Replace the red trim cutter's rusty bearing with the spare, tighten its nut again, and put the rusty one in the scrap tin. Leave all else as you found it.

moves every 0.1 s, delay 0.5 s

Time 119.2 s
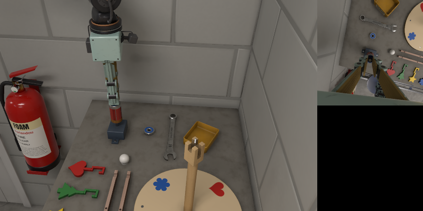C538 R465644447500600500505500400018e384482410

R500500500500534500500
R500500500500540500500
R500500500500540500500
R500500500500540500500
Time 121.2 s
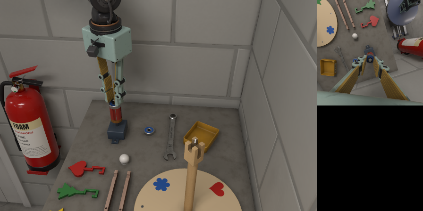C538 R465644447500600500426500567028e384482410

R500500500500541500500
R500500500500540500500
R500500500500540500500
R500500500500541500500
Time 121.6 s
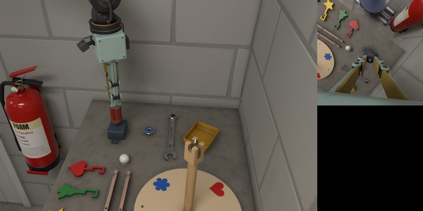C538 R465644447500600500471500596028e384482410

R500500500500541500500
R500500500500540500500
R500500500500540500500
R500500500500540500500
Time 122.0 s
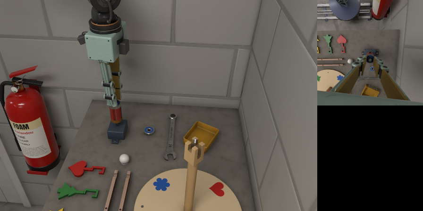C538 R465644447500600500540500592028e384482410

R500500500500540500500
R500500500500541500500
R500500500500541500500
R500500500500540500500
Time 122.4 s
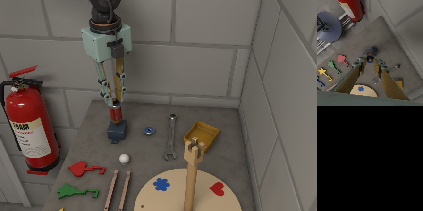C538 R465644447500600500586500552028e384482410

R500500500500534500500
R500500500500518500500
hold
hold
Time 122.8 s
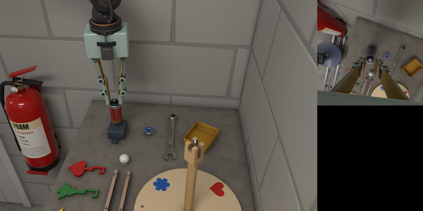C538 R465644447500600500600500492028e384482410

R500500500500500500481
hold
hold
hold
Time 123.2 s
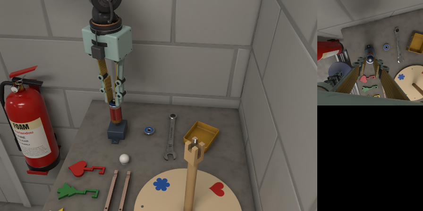C538 R465644447500600500589500454028e384482410

hold
hold
R500500500500499500500
R500500500500486500500
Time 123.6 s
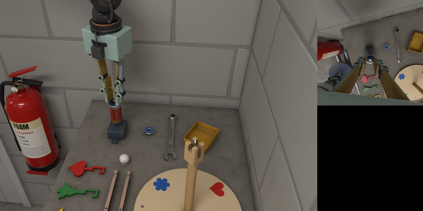C538 R465644447500600500589500454018e384482410

R500500500500469500500
R500500500500461500500
R500500500500460500500
R500500500501460500500
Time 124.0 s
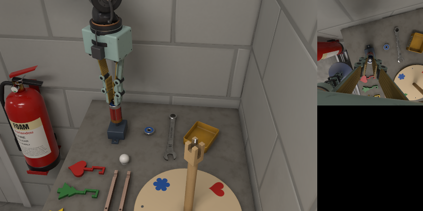C538 R465644447500600500589500454018e384482410

R500500500501460500500
R500500500500459500500
R500500500499459500500
R500500500500459500500
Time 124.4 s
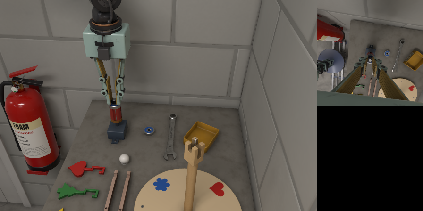C538 R465644447500600500600500499018e384482410

R500500500500460500500
R500500500500460500500
R500500500500459500500
R500500500500459500500
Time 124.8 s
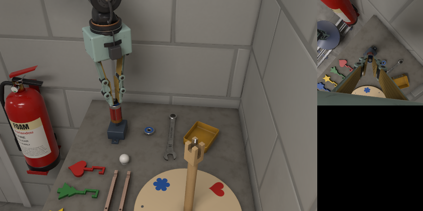C538 R465644447500600500577500563018e384482410

R500500500500460500500
R500500500500460500500
R500500500500459500500
R500500500500459500500
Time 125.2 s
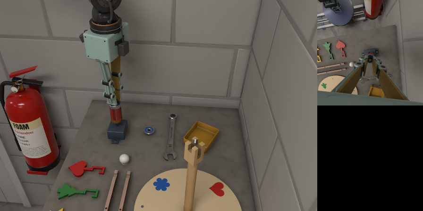C538 R465644447500600500534500594018e384482410

R500500500500460500500
R500500500500460500500
R500500500500460500500
R500500500500459500500
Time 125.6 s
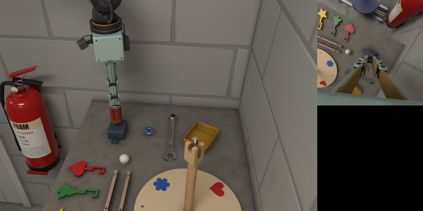C538 R465644447500600500473500596018e384482410

R500500500500459500500
R500500500500460500500
R500500500500460500500
R500500500500459500500
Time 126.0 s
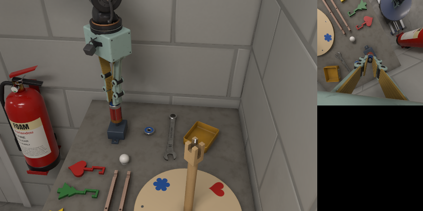C538 R465644447500600500418500557018e384482410

R500500500500460500500
R500500500500460500500
R500500500500459500500
R500500500500459500500
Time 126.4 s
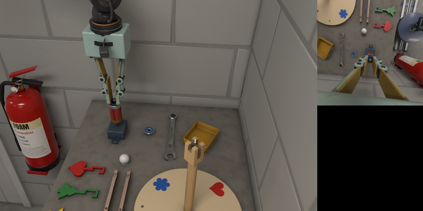C538 R465644448500600500400500498018e384482410

R500500500500460500500
R500500500500460500500
R500500500500459500500
R500500500500459500500
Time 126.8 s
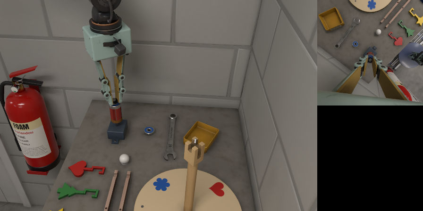C538 R465644448500600500415500447018e384482410

R500500500500463500500
R500500500500477500500
hold
hold
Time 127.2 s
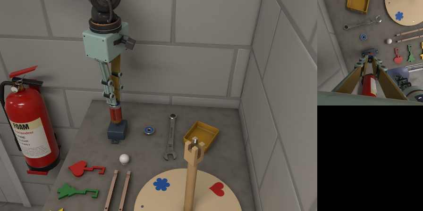C538 R465644447500600500470500405018e384482410

hold
R500500500500500500510
hold
hold
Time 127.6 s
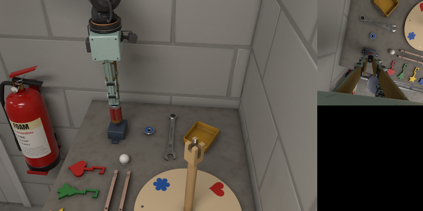C538 R465644447500600500505500400018e384482410

hold
R500500500500509500500
R500500500500526500500
R500500500500537500500
R500500500500540500500
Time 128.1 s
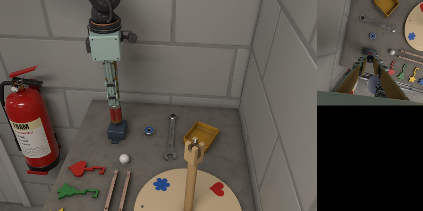C538 R465644447500600500505500400028e384482410

R500500500500541500500
R500500500500541500500
R500500500500540500500
R500500500500540500500
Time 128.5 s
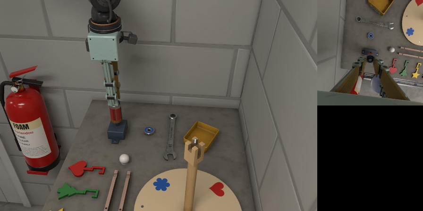C538 R465644447500600500480500402028e384482410

R500500500500541500500
R501500500500541500500
R500500500500540500500
R500500500500540500500
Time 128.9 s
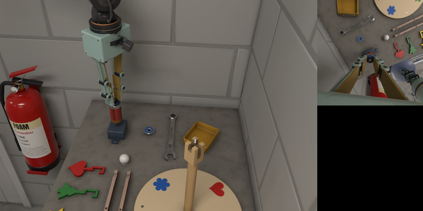C538 R465644447500600500427500432028e384482410

R500499500500540500500
R500500500500540500500
R500500500500540500500
R500500500500541500500
